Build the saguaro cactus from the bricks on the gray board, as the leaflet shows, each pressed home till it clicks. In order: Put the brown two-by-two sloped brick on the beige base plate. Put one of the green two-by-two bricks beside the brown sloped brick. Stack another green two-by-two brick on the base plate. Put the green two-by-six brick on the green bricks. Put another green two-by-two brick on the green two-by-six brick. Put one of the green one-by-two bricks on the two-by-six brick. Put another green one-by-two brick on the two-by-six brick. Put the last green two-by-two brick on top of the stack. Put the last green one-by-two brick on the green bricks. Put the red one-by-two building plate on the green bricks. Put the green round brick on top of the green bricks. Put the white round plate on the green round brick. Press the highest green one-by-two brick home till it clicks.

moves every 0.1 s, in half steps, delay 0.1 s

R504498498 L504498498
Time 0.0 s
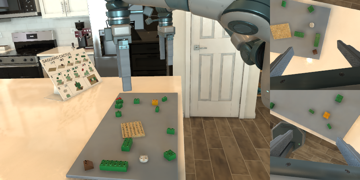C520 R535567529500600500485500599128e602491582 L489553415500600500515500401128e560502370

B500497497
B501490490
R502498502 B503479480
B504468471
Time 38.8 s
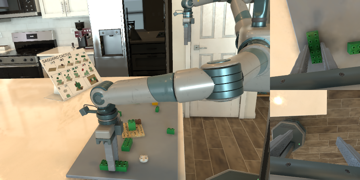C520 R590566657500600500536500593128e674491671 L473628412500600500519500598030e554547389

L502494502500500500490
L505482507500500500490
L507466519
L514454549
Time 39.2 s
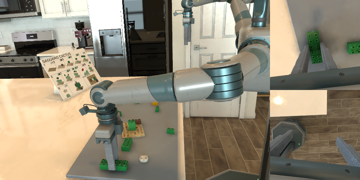C520 R590566657500600500536500593128e674491671 L473626413500600500519500598030e554547389

L522448580
L528452607
L532456625500502500500
L535464633500514498500e471474528
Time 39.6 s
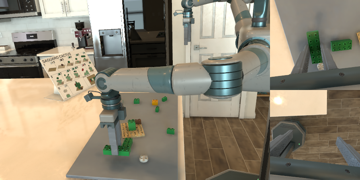C520 R590566657500600500536500593128e674491671 L477618428500600499519501598030e553544391

L536468637502534498500e468470532
L536472639502566498500e459470542
L536474637502596500500e459472544
L535478633502616500500
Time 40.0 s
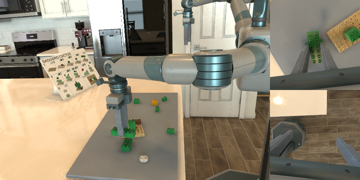C520 R590566657500600500536500593128e674491671 L482614450500600499548501588030e547540396

L534482625502624500500
L530488609502622498500
L524492590502612498500e463484545
L518498564502586498500
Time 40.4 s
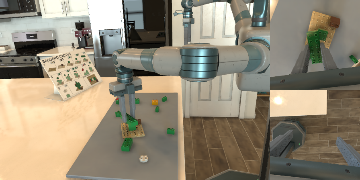C520 R590567657500600500536500593128e674491671 L487612469500600499593500537030e541537404

L512502543502556500500
L509502523502530500500
hold
hold
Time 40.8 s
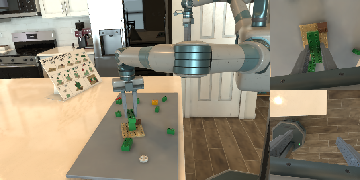C520 R590567657500600500536500593128e674491671 L488612474500600500599500512030e539536407

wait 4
L502498498
hold
hold
hold
L502506498
L502512498
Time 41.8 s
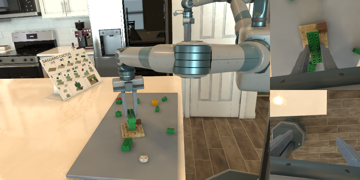C520 R590566657500600500536500593128e674491671 L488612474500600500599500512030e539536406

L502518498
L502516500
L502514500
L502512500
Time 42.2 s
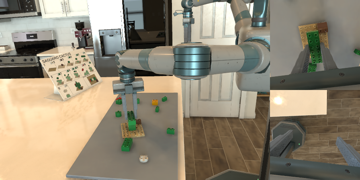C520 R590567657500600500536500593128e674491671 L488615474500600500599500512030e539537406

L502510500
L502510500
L502514500
L502518500
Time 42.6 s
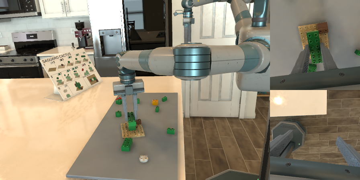C520 R590566657500600500536500593128e674491671 L488616474500600500599500512030e538538406

hold
L502512498500498500500
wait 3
L502506500
L502500500500500500519
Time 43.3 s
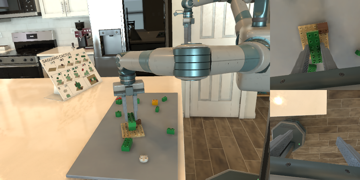C520 R590567657500600500536500593128e674491671 L488617474500600500599500512030e538538407

L502498500
hold
L504494499
L504492499
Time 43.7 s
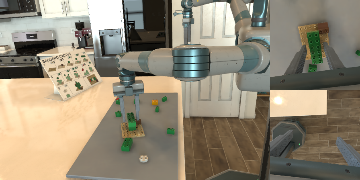C520 R590567657500600500536500593128e674491671 L488617474500600500599500512049e538538406

L504478501
L501462510
L503452542
L506452578500502500500e465466557
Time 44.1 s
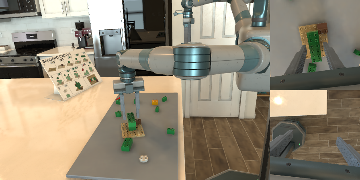C520 R590566657500600500536500593128e674491671 L488612476500600500599500512049e538536407

L509466614500506500500e448464585
L509482634500508500500e441466604
L510500644500510500500
L511510646500512500500
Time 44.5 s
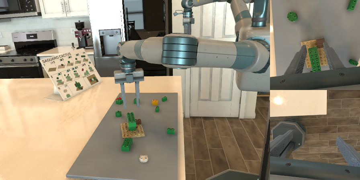C520 R590567657500600500536500593128e674491671 L489608496500600499600500509049e529531422

L510516644500512500500
L510520644502512500500
L510524644502510500500e456502629
L510528644502510500500
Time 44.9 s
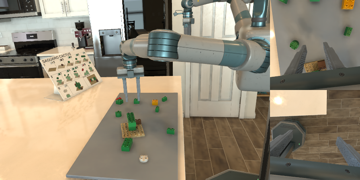C520 R590567657500600500536500593128e674491671 L490612520501600499600499502049e521530442

L510530640502510502500
L511532630502512502500
L508530612502512502500
L508528592502510502500
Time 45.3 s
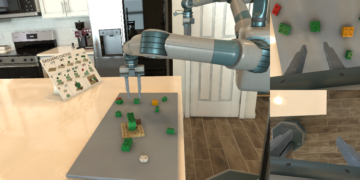C520 R590567657500600500536500593128e674491671 L492617542500600499600500496049e516533462

L504522564500508500500
L503518542
hold
L503504508
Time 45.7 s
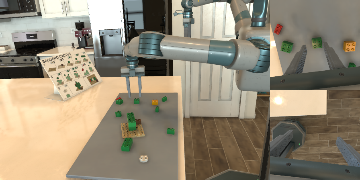C520 R590567657500600500536500593128e674491671 L492621551501600499600499492049e515535472

L502500500502500502500
hold
hold
hold
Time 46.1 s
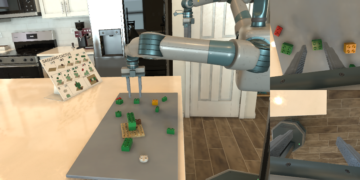C520 R590567657500600500536500593128e674491671 L492621552500600500600500492049e515535472

hold
hold
L499498496
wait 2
L505508495500502500500
L511520493500504500500
L513528492
L511530493
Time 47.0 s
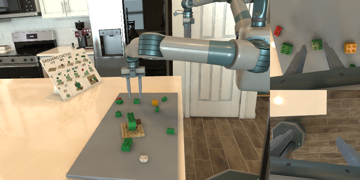C520 R590567657500600500536500593128e674491671 L493623551500600499600500491049e515537471

L505526495502502500500e498512500
L503522496
L502514498
L502508498
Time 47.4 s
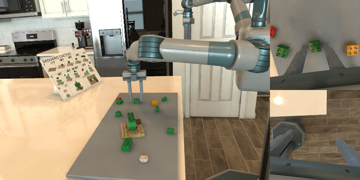C520 R590567657500600500536500593128e674491671 L494627551500600500599500490049e515538471

hold
hold
L502498498500500500460
L502498498500500500460
